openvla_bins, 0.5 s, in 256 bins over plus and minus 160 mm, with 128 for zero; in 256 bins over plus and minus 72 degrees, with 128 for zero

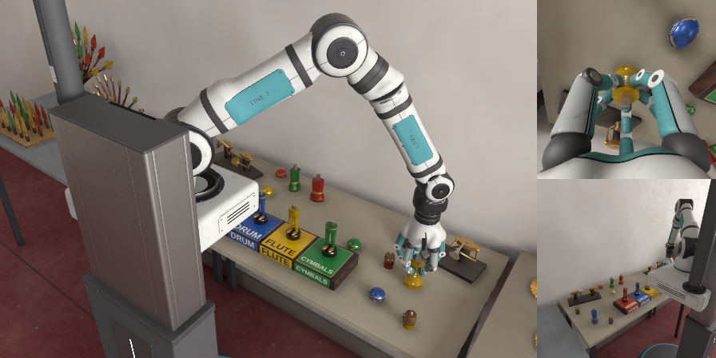R 379 220 1214, 0 85 53, -35 -50 79, 30, tips 0 -23 146, 21 -7 146, 14 20 146, -13 18 146, -25 -8 146. Base. Camera 905, 0 -85 -53

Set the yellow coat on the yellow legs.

124 101 114 128 129 129 25 128 128 128 129 127 129 128 129 128 127 129 128 127 127 128 128 128 128
